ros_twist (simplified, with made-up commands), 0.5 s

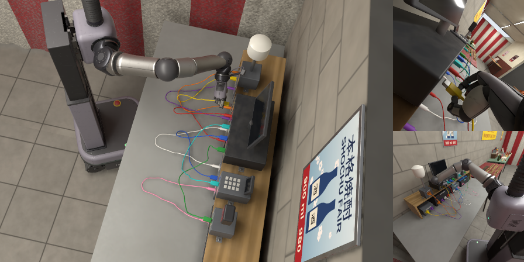R 517 -383 222, 10 -24 -96, -54 -83 15, 5, tips 15 26 90, 15 50 92, 5 38 52, -8 37 47. Base. Camera 67 -1161 1816, 17 39 -91, 96 -26 7

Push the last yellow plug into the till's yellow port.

twist: {linear: {x: 0.015, y: -0.008, z: 0.001}, angular: {x: -0.01, y: 0.09, z: 0.25}}
gripper: {position: 0.000}
thumb: {thumb_x: 0.000, thumb_y: 0.000, thumb_z: 0.000}
index: {index_x: 0.000, index_y: 0.000, index_z: 0.000}
middle: {middle_x: 0.000, middle_y: 0.000, middle_z: 0.000}
ring: {ring_x: 0.000, ring_y: 0.000, ring_z: 0.000}
cmd_vel: {linear: {x: 0.000, y: 0.000}, angular: {z: 0.000}}
